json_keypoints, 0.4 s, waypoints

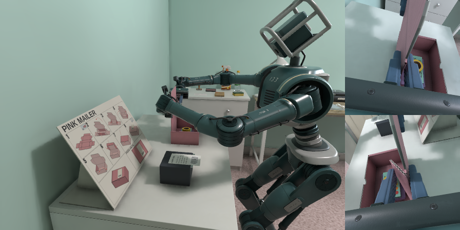R 573 -127 166, -2 91 -41, 100 2 0, 22. L 573 24 165, 1 -91 -42, -100 -2 0, 8. Base. Camera 379 1068 483, 17 -94 -30, -98 -18 -1
{"right": {"points": [575.5, -235.9, 215.1, 552.0, -127.1, 165.5, 594.2, -126.1, 165.6]}, "left": {"points": [571.2, 132.5, 215.2, 559.3, 23.5, 164.8, 586.8, 23.9, 164.7]}, "base": [0.0, 0.0, 0.000]}

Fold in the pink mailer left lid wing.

{"right": {"points": [570.7, -291.7, 264.7, 539.8, -186.8, 204.8, 607.6, -187.0, 208.0]}, "left": {"points": [571.2, 132.9, 214.9, 562.9, 23.7, 164.8, 583.0, 24.1, 164.7]}, "base": [-0.1, 0.1, 0.000]}
